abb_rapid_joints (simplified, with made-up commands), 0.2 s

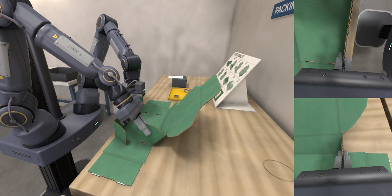R joints -41 29 -28 110 -48 19 55, 538 -114 64, 60 1 -80, 1 -100 0, 3. L joints -24 30 2 104 -22 59 -51, 411 66 44, -1 0 -100, -100 1 1, 4. Torso joints 431. Base. Camera 664 -503 359, -28 88 -38, 95 30 -2
T_ROB_R: MoveAbsJ [-41.4,29.3,-28.3,110.2,-48.1,18.8,55.5], v10, fine, tool0;
T_ROB_R: g_MoveTo 3.4;
T_ROB_L: MoveAbsJ [-24.2,29.6,2.5,103.6,-22.0,58.9,-50.5], v10, fine, tool0;
T_ROB_L: g_MoveTo 3.5;
Set_torso [430.8];
Set_base [0.0,0.0,0.0];

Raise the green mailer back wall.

T_ROB_R: MoveAbsJ [-43.8,31.7,-31.8,114.7,-50.5,13.8,58.9], v200, fine, tool0;
T_ROB_R: g_MoveTo 4.6;
T_ROB_L: MoveAbsJ [-24.4,30.0,2.3,103.4,-22.2,58.4,-49.9], v10, fine, tool0;
T_ROB_L: g_MoveTo 5.1;
Set_torso [429.3];
Set_base [-0.1,0.1,0.0];
